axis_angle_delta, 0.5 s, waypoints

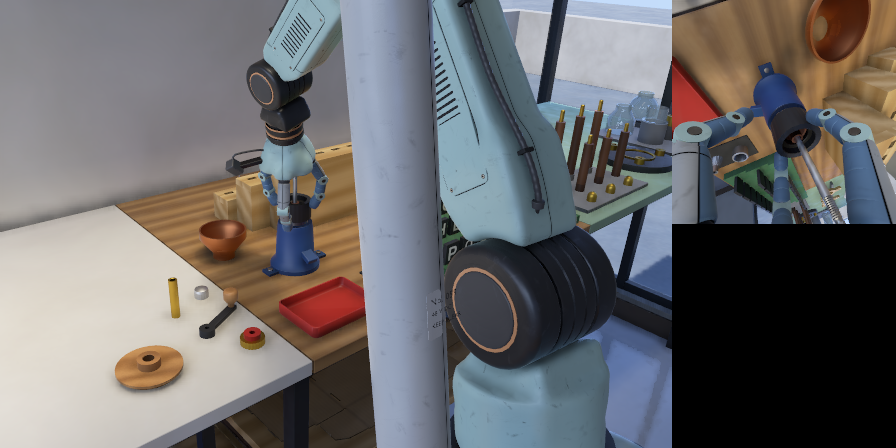R 500 -114 129, 22 -25 -94, 65 -68 33, 66, tips 0 -47 146, 34 18 150, -34 15 149. Base. Camera -306 468 552, 69 -59 -42, -64 -77 3

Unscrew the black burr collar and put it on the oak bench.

position: -0.6 -1.2 -0.2; rotation: 0.02 0.01 1.00 35.4; gripper: 5.1; thumb: 0.0 0.0 0.0; index: -1.0 -0.3 -0.2; middle: 1.2 -0.1 -0.2
base: 0.0 0.0 0.0
